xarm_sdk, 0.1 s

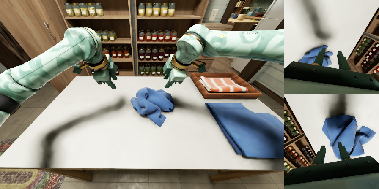R 587 -122 163, 37 14 -92, -93 -1 -38, 40. L 581 136 163, 37 -14 -92, 93 2 37, 39. Base. Head 0 43. Camera 204 -1 435, 73 0 -68, 0 -100 0
right.set_servo_cartesian([587.2, -121.5, 162.5, -157.7, 7.5, -86.3])
right.set_gripper_position(313)
left.set_servo_cartesian([581.5, 136.1, 163.5, 158.1, 8.0, 87.8])
left.set_gripper_position(302)
base.move(0.0, 0.0, 0.0)
head.move(-0.1, 43.1)

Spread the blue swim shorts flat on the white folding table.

right.set_servo_cartesian([589.7, -122.1, 161.6, -158.0, 7.2, -86.4])
left.set_servo_cartesian([584.5, 134.5, 162.5, 158.4, 8.0, 87.8])
base.move(0.0, 0.1, 0.0)
